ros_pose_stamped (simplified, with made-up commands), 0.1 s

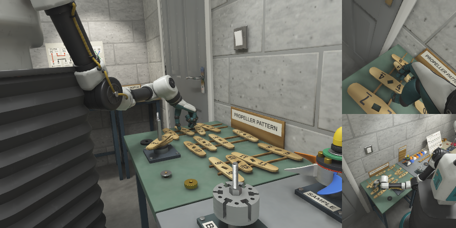R 550 -255 35, 4 7 -100, 82 -58 -1, 43, tips 15 18 124, 24 76 125, 6 76 125, -10 40 66, -22 39 59. Base. Camera -356 -632 322, 88 43 -22, 42 -90 -7
pose: {position: {x: 0.5498, y: -0.2546, z: 0.0354}, orientation: {x: -0.887, y: -0.460, z: -0.035, w: 0.022}}
gripper: {position: 0.0435}
thumb: {thumb_x: 0.0150, thumb_y: 0.0176, thumb_z: 0.1243}
index: {index_x: 0.0239, index_y: 0.0760, index_z: 0.1251}
middle: {middle_x: 0.0064, middle_y: 0.0760, middle_z: 0.1249}
ring: {ring_x: -0.0097, ring_y: 0.0404, ring_z: 0.0661}
little: {little_x: -0.0215, little_y: 0.0392, little_z: 0.0595}
base: {forward: 0.0000, left: 0.0000, turn_left: 0.000}

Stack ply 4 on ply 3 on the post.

pose: {position: {x: 0.5565, y: -0.2539, z: 0.0315}, orientation: {x: -0.897, y: -0.441, z: -0.032, w: 0.017}}
gripper: {position: 0.0436}
thumb: {thumb_x: 0.0151, thumb_y: 0.0174, thumb_z: 0.1243}
index: {index_x: 0.0238, index_y: 0.0761, index_z: 0.1251}
middle: {middle_x: 0.0064, middle_y: 0.0761, middle_z: 0.1248}
ring: {ring_x: -0.0097, ring_y: 0.0404, ring_z: 0.0662}
little: {little_x: -0.0215, little_y: 0.0391, little_z: 0.0600}
base: {forward: -0.0001, left: -0.0001, turn_left: 0.000}
